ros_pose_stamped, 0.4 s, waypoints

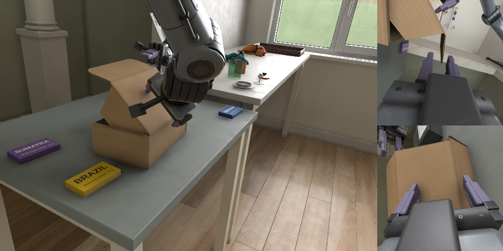R 92 3 127, -61 61 -51, 70 10 -71, 94. L -64 125 191, 24 -97 -1, 11 2 99, 30. Base. Camera 453 -542 357, -43 81 -39, 87 50 8
right_pose: {position: {x: 0.0921, y: 0.0032, z: 0.1265}, orientation: {x: -0.669, y: -0.556, z: 0.045, w: 0.491}}
right_gripper: {position: 0.0940}
left_pose: {position: {x: -0.0638, y: 0.1249, z: 0.1909}, orientation: {x: 0.699, y: 0.125, z: 0.047, w: 0.702}}
left_gripper: {position: 0.0296}
base: {forward: 0.0000, left: 0.0000, turn_left: 0.000}

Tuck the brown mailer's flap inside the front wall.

right_pose: {position: {x: 0.0916, y: 0.0032, z: 0.1262}, orientation: {x: -0.669, y: -0.557, z: 0.044, w: 0.489}}
left_pose: {position: {x: -0.0646, y: 0.1298, z: 0.1915}, orientation: {x: 0.699, y: 0.125, z: 0.047, w: 0.703}}
